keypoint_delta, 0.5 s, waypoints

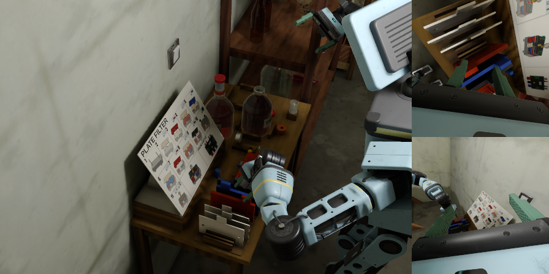R 349 966 1454, -81 7 -59, -56 -43 71, 110. L 125 1373 1104, -39 91 14, -46 -33 82, 50. Base. Camera 1544, 0 71 71, 100 0 0

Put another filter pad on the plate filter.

R500500500 L407497423561525508611503547
